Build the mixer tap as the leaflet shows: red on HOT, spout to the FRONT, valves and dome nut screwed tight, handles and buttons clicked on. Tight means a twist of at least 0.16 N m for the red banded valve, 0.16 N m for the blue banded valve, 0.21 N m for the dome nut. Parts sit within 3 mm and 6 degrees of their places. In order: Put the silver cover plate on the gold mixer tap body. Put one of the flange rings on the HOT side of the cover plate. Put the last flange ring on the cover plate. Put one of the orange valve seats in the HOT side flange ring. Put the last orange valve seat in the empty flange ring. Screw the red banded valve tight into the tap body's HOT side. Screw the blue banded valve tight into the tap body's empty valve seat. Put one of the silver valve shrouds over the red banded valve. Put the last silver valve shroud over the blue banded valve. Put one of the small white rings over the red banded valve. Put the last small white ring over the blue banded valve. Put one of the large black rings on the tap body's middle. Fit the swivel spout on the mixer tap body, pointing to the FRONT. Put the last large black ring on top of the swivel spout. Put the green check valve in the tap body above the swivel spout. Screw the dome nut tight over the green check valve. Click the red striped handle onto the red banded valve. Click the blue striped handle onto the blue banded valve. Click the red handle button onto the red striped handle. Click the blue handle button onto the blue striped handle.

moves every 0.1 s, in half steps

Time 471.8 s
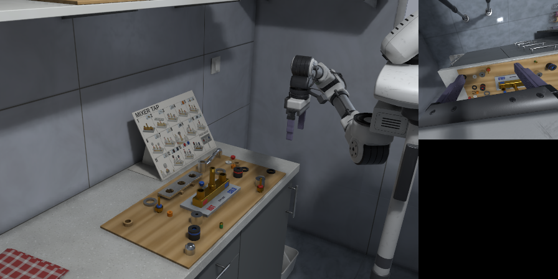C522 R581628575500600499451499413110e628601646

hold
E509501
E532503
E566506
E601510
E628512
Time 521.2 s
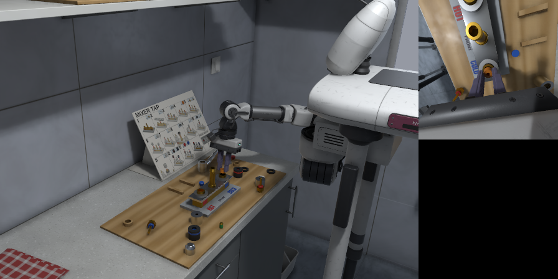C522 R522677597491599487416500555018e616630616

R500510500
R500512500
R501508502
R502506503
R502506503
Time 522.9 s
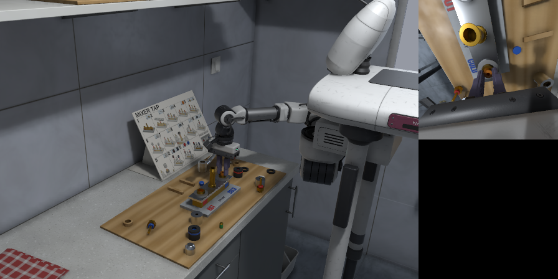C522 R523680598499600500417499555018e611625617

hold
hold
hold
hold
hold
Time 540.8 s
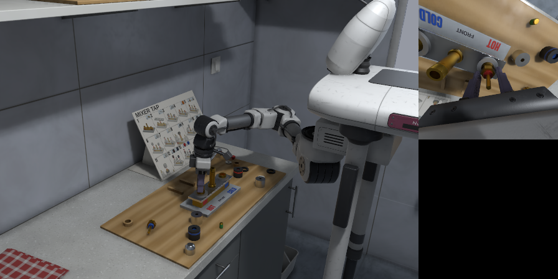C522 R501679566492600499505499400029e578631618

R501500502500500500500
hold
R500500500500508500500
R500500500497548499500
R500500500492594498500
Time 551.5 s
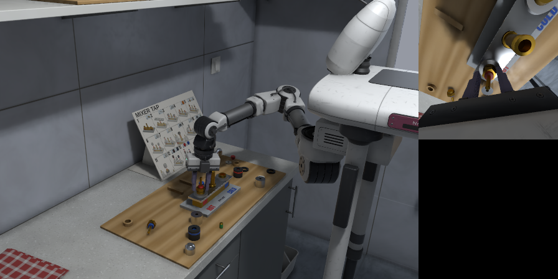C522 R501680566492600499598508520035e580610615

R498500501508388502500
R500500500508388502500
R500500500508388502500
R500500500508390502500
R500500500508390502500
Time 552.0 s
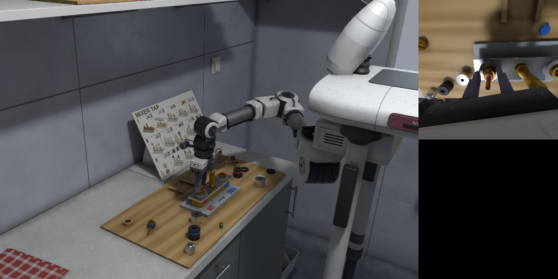C522 R501680566492600499528503596035e580616616

R500500500508390502500
R500500500508388502500e499526506
R500500500508388502500
R500502500507388500500
R500500500508390502500
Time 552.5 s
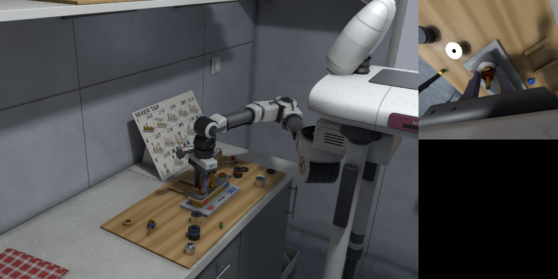C522 R501680566492600499436496577035e579621617

R500500500507396503465
R500500500506432501500
R500500500
hold
hold
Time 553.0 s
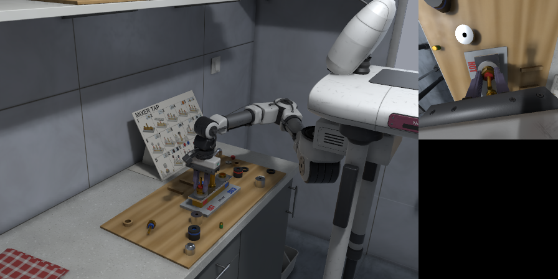C522 R501680565493600499411494546026e579623618

hold
R498500504500508500500
R498500504497544499500
R498500504496586501500
R498500504493610500500e503486498
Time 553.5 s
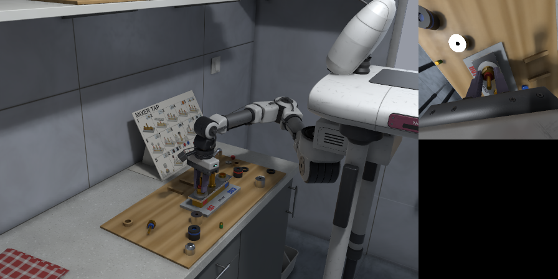C522 R501680565492600499435496576026e579622617

R498500504493614500500
R499500503492614498500
R498500501492614498500
R500500500490614499500e502484496
R500500500490614499500
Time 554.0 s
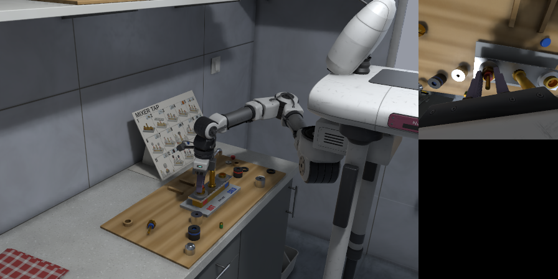C522 R501680566492600500528503596025e580617617

R499500498490614499500
R499500498490614499500
R498500497488612500500
R498500497488612500500e506486498
R498500497489612502500
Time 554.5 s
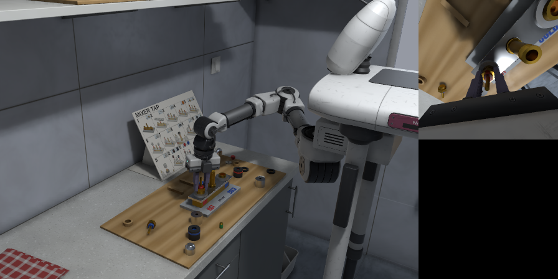C522 R501680566494600500596506528026e580611615

R497500495489610502500
R497500495489596502500
R494500494492578503500
R494500494495546503500
hold
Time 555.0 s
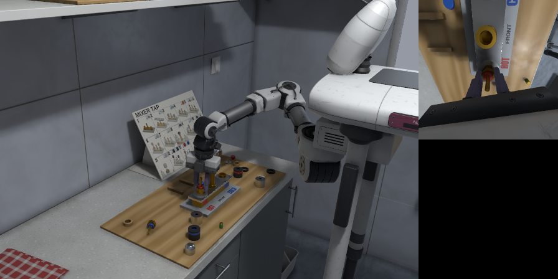C522 R502680566494600500594506465026e580606614

hold
R492500496498504504500
hold
hold
R492500496498502504510
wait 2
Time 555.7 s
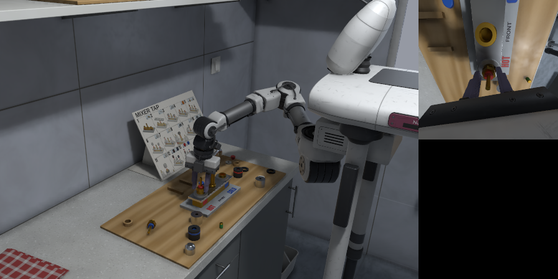C522 R501680566493600499593506464036e580606613

R499500498
hold
hold
hold
R500478500
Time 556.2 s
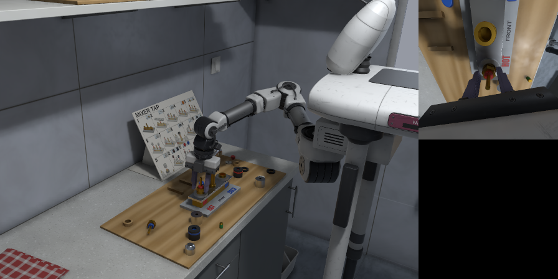C522 R501680566492600499593507464036e580606614

R498452501
R494428499500496500500e507484496
R489422498500484500506e492514503
R474444493504448499500e467530505
R457474490506412498500e443536501
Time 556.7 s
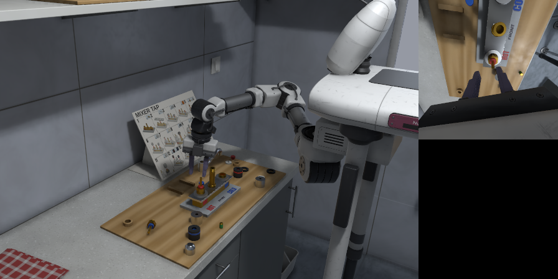C522 R497664565492600499599507487036e579606614

R448498486508392497500e431536497
R445510486508388497500
R445518486506388498500
R442522485506388498500
R442526485505388497500
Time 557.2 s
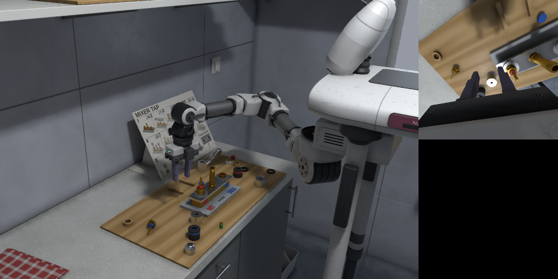C522 R483667561496600499566503575042e562615612

R444528484503388498500
R445532486503388498500
R446534487502388499500
R451534487502396499500
R457534490502408499500
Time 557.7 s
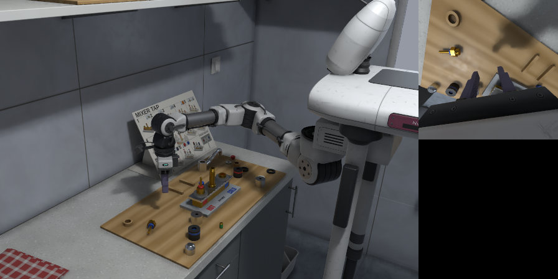C522 R470676558499600500477500597042e547623606

R470530491500436500500
R482526495500466500500
R492516498500486500500
hold
R497502499
